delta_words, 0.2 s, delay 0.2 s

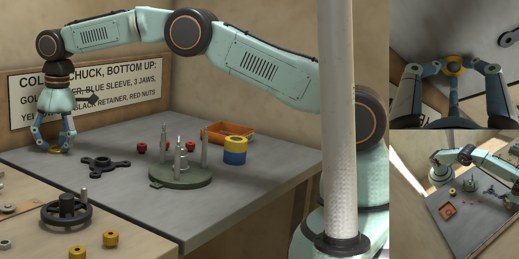R -321 415 1178, -1 100 0, -14 0 -99, 37, tips 0 -25 145, 23 13 145, -25 13 145. Base. Camera 434, 2 29 96, 100 -6 0

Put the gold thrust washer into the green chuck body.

R up 14 tipaway 0 close 15t500515494i479487488m523488488 B500500500
